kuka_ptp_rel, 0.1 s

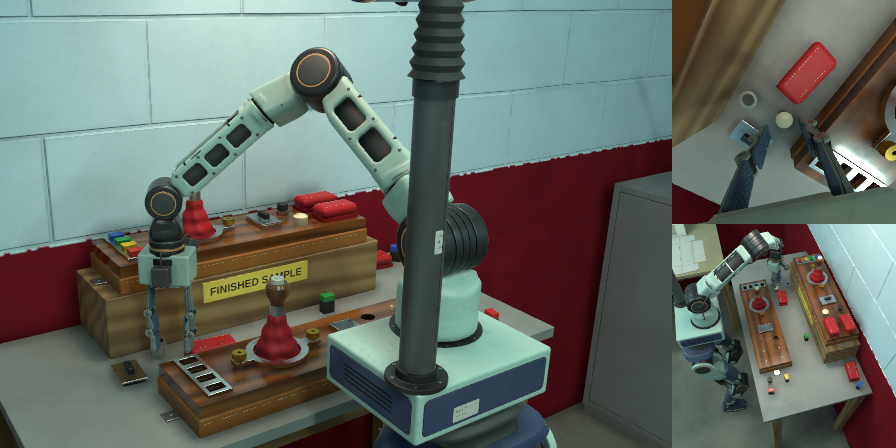R joints -2 50 42 99 -43 49 104, 462 274 71, -1 0 -100, -64 -77 1, 51. Torso joints 399. Base. Camera -784 778 751, 77 -55 -32, -57 -82 3

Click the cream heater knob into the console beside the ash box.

; hold
